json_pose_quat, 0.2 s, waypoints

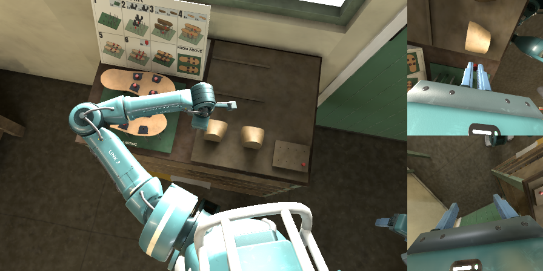R 327 -362 1038, 0 -1 -100, 0 100 -1, 80. L 364 298 1001, 1 1 -100, -95 -31 -1, 10. Base. Camera 97 150 1951, 23 12 -97, 48 -88 0
{"right": {"position": [0.327, -0.362, 1.038], "rotation": [0.000, -0.001, -1.000, 0.005], "gripper": 0.080}, "left": {"position": [0.364, 0.298, 1.001], "rotation": [0.004, -0.808, 0.589, -0.001], "gripper": 0.010}, "base": [0.000, 0.000, 0.000]}

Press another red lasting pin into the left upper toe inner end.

{"left": {"position": [0.348, 0.349, 1.001], "rotation": [0.006, -0.808, 0.589, 0.000], "gripper": 0.000}}
